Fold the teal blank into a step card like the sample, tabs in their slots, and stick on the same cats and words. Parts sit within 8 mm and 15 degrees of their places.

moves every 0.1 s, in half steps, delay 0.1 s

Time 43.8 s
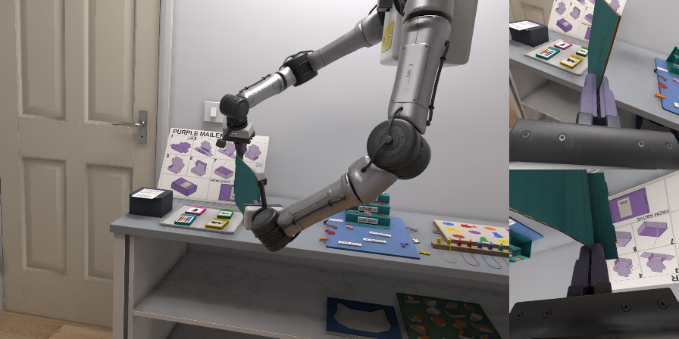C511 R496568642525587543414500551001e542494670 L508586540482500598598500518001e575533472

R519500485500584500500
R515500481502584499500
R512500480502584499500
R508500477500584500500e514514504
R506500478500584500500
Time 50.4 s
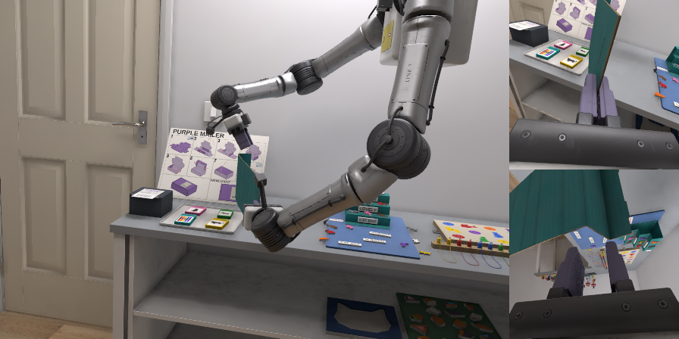C511 R498561632548587486527500596029e547499672 L508586539482499598598500518001e575533472

R482504485500608500500
R479504486500608500500
R480502488499600498500
R482502492497582499500e543514524
R488502495498556501500
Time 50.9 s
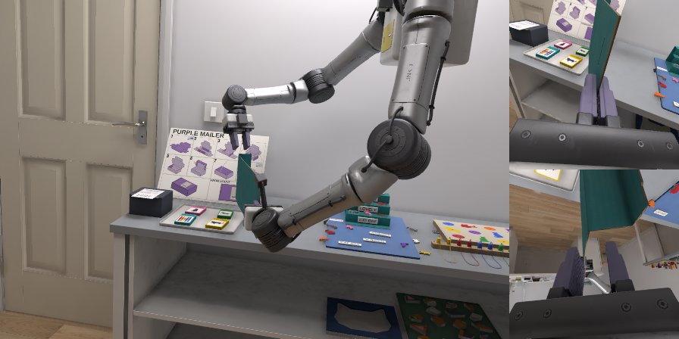C511 R493562629518586452594500535029e559506678 L509587539482499598598500518001e575533472

R495500498500526500500
hold
hold
R500500500
R500504500501502502500
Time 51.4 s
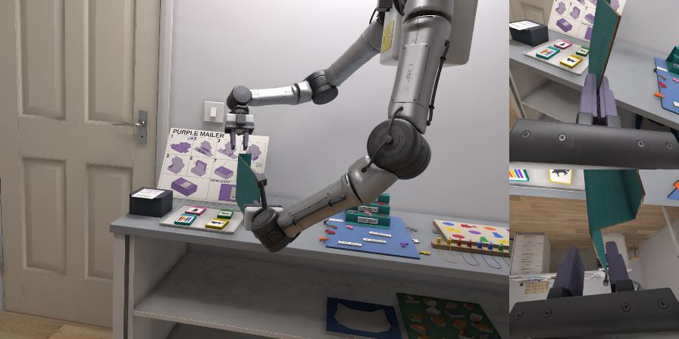C511 R492562628509586450598500517029e563507681 L509586539482499598598500518001e575533472

R499512498503510501500
R500518500502512499500
R500522500
R500518500500502500470
hold
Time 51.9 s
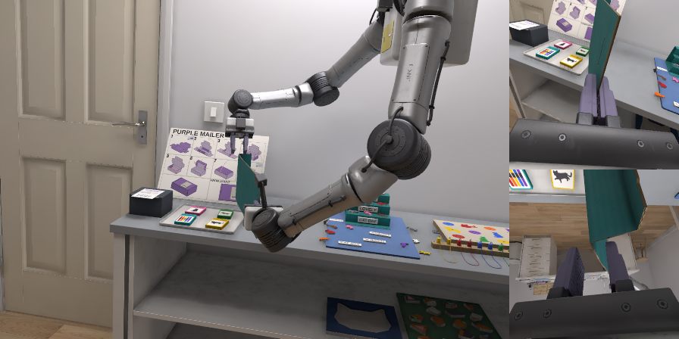C511 R492566628506586450599500512029e564508680 L509586539482499598598500518001e575533472

hold
hold
hold
hold
hold
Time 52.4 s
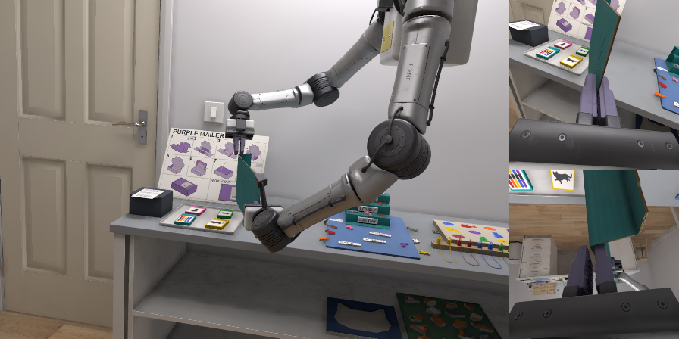C511 R492566628506587450599500511001e564509679 L509586539482499598598500518001e575533472

hold
hold
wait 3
R496500505500466500500
R495500507500432500500
R491498505501418502500
